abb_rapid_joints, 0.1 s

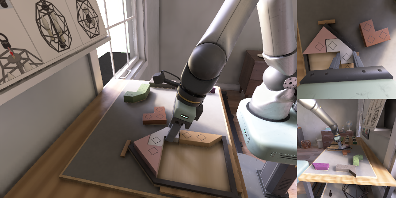R joints -14 23 40 108 -38 49 75, 424 343 46, 30 0 -95, 1 -100 0, 38. Torso joints 345. Base. Camera 394 724 392, 21 -83 -53, -97 -23 -2
MoveAbsJ [-14.3,22.8,40.3,108.2,-38.3,49.0,75.0], vmax, fine, tool0;
g_MoveTo 38.0;
Set_torso [345.0];
Set_base [0.0,0.0,0.0];

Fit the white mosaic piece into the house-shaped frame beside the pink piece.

MoveAbsJ [-14.5,23.1,40.0,108.6,-38.8,48.4,75.4], vmax, fine, tool0;
g_MoveTo 30.7;
Set_base [0.0,-0.2,0.0];
